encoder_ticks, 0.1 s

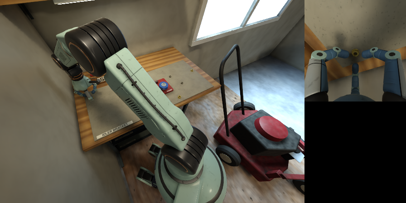R joints 9 31 80 2 58 -99, 547 -92 31, 0 0 -100, 1 100 0, 34, tips 0 -25 133, 22 13 132, -21 13 132. Torso joints 193. Base. Camera 10 144 574, 27 -54 -80, -90 -44 0
2155,2405,2957,2069,2712,917,34,0,-25,133,22,13,132,-21,13,132,193,0,0,2048

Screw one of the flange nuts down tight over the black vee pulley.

2155,2407,2959,2069,2708,922,34,0,-25,133,22,13,132,-21,13,132,193,0,0,2048
